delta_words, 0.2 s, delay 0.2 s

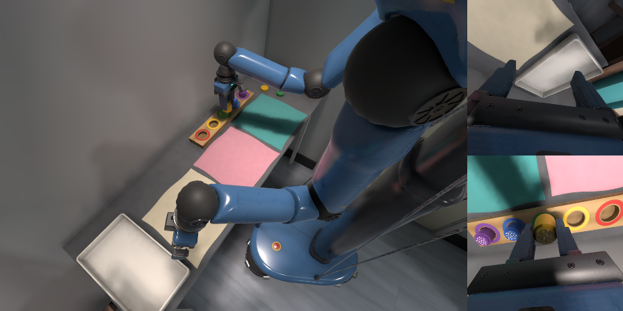R -31 645 699, 0 100 0, -58 0 -82, 37. L -140 590 155, -33 95 0, -2 0 -100, 94. Base. Camera 748, -1 83 56, 100 1 0

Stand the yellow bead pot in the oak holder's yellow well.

R left 54 down 6 near 35 tipaway 0 close 6 B500500500
